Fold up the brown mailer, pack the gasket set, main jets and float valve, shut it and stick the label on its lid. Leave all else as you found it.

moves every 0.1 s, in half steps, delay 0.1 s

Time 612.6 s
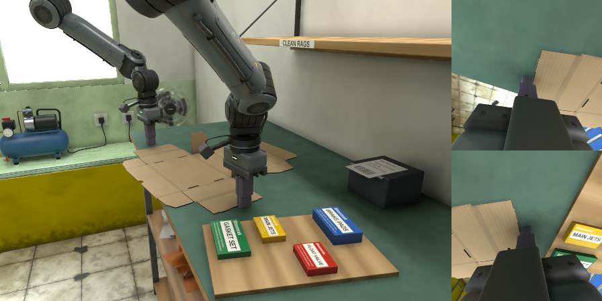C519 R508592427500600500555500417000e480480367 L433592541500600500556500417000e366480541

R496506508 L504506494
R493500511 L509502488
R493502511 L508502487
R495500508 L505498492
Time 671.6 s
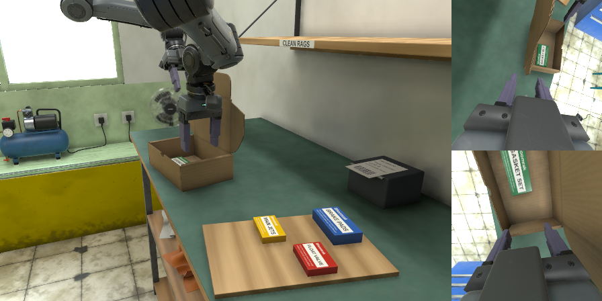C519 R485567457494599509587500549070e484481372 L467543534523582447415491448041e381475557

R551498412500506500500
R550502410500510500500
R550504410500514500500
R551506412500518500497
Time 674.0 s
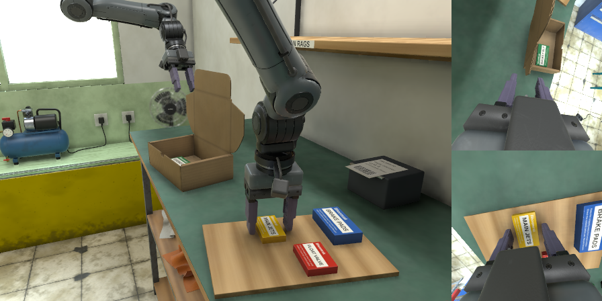C519 R519589399498599511599500516061e488464350 L466543534523582447415491448041e381475557

hold
R500500500500500500497
hold
hold
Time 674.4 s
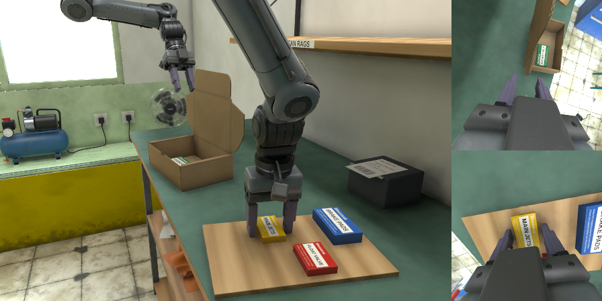C519 R519590399498599511599500516059e488465351 L466543534523582447415491448041e381475557

R500500500498500501497
hold
R500500500500500500497
hold
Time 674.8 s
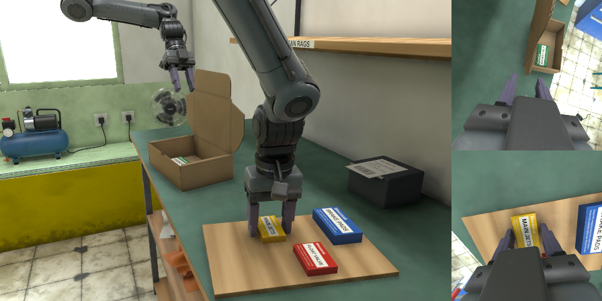C519 R519590399498599510599500516053e488466351 L467543534523582447415491448041e381475557

R499500498500500500497
hold
R500500500500500500497
hold
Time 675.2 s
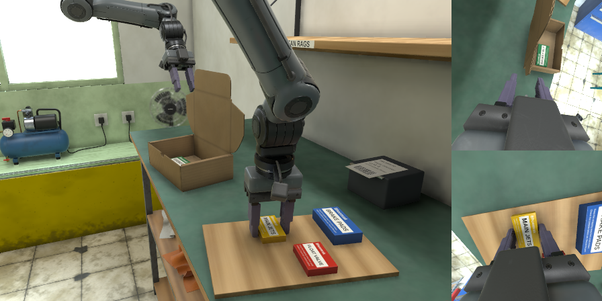C519 R519590399498599510599500516047e488465351 L467543534523582447415491448041e381475557

R500500500500500500497
hold
R500500500500500500497
hold
R501492502500500500497
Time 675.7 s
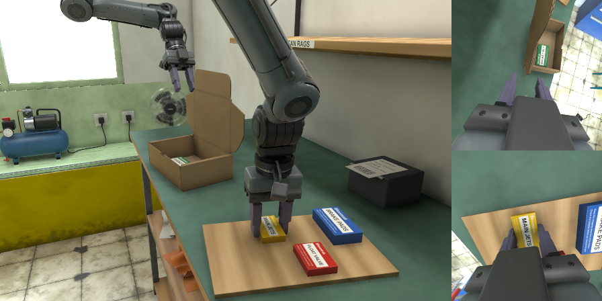C519 R519590399498599510599500516044e488465351 L466543534523582447415491448041e381475557

R501454502
R496418508500498500500
R482420532500490500497
R462444567500484500500
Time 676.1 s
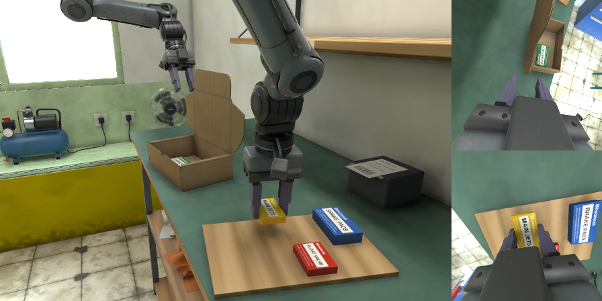C519 R517576402498599510598500519044e490458345 L467543533523581447415491448041e381475557

R451468588500480500500
R448482593500478500500
R447488595501476502500
R447490595501478502500
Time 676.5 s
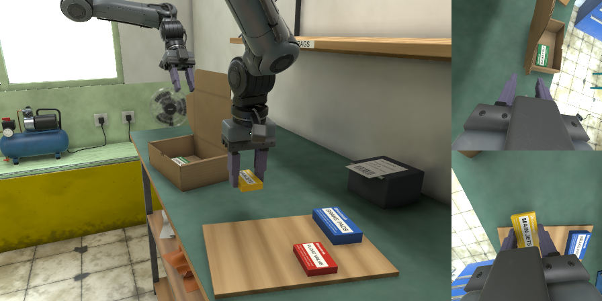C519 R506571421496599510594500535043e489465350 L467543534523582447415491448041e381475557

R449490595500480500500
R447490595502480499500
R447494594500484500500
R446496592500490500500
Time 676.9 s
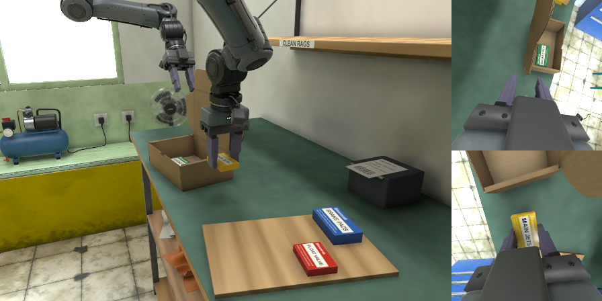C519 R495569440495599509588500547043e488472359 L467543534523582447415491448041e381475557

R447498594500494500500
R447500594
R447500594500498500500
R446500592
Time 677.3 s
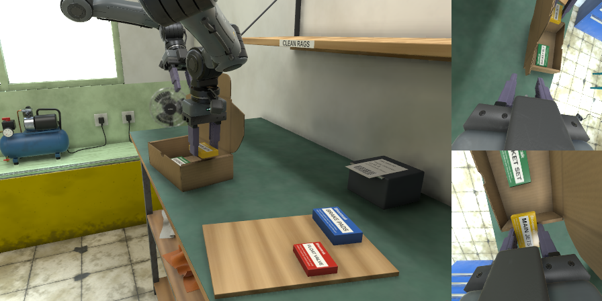C519 R483569460495599509586500551043e483482374 L467543534523582447415491448041e381475557

R446502592501498502500
R447502594
R450500586500498500500
R457500575
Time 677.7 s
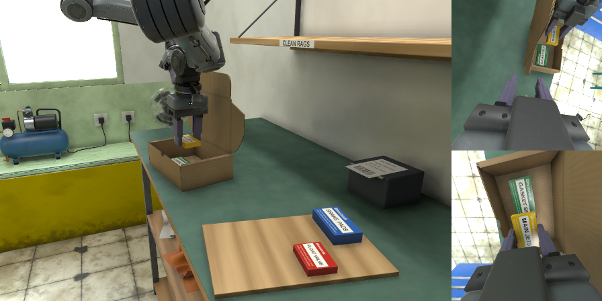C519 R470570482494599509585501552043e477489396 L466543534523582447415491448041e381475557

R471500551
R484498527502498499500
hold
R500500500
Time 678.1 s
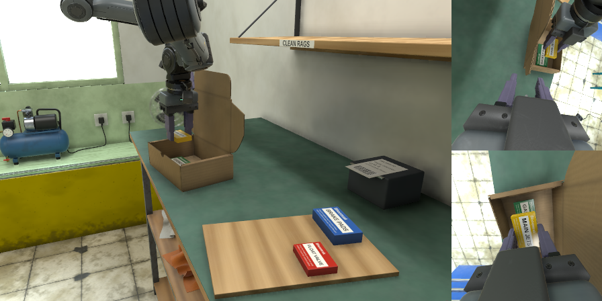C519 R465570490494599509585500553043e476490403 L467543534523582447415491448041e381475557

hold
hold
R500534500498502501500
R501566502
R503574501
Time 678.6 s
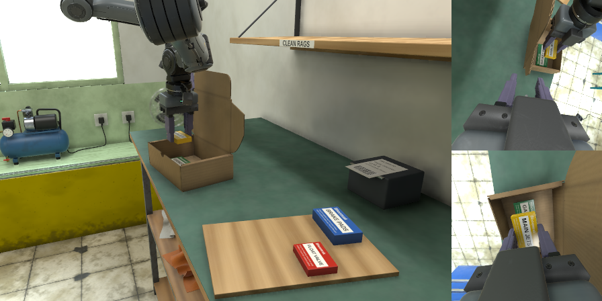C519 R465575490494599508585501552043e478489405 L467543534523582447415491448041e381475557

R502564499
R500548500
R500528500
R500512500
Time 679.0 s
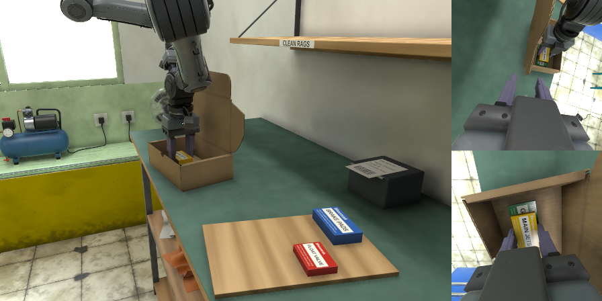C519 R465587490494599508585501552043e480489409 L466543534523582447415491448041e381475557

hold
R500500500
hold
R500500500500500500514
hold
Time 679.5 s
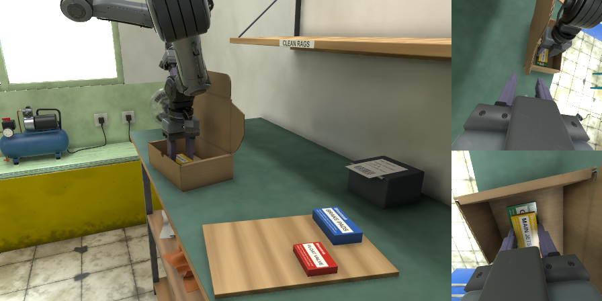C519 R466588490494599508585501552043e480489410 L467543534523582447415491448041e381475557

R500500500
hold
hold
hold
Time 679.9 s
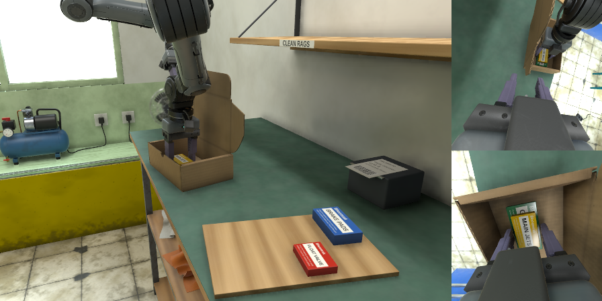C519 R466588490494599509585501552057e480489410 L467543534523582447415491448041e381475557

R500492500
R498456501
R501418496
R513414478
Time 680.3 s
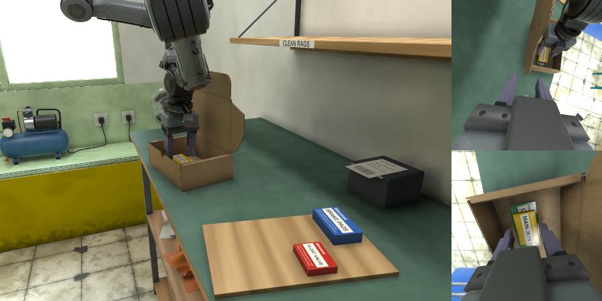C519 R465579490494599509585501552057e479489405 L466543534523582447415491448041e381475557

R527432456500502500500
R540460433
R548482415500504500500
R552492407
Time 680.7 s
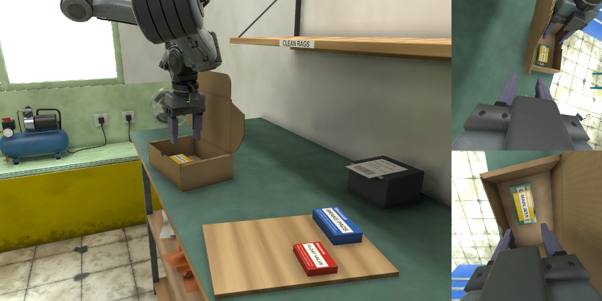C519 R474569476494599509586500551057e478488390 L466543534523582447415491448041e381475557

R552496407498504501500
R552496409
R552494409500502500500
R552494409500504500500
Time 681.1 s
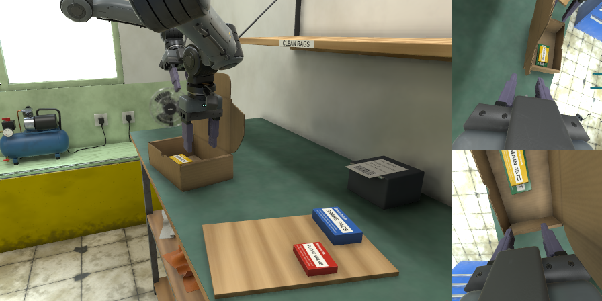C519 R484568459494599509587501549057e481484377 L466543534523582447415491448041e381475557

R552496409500506500500
R553500411500506500500
R553502411500508500503
R552502409500512500500
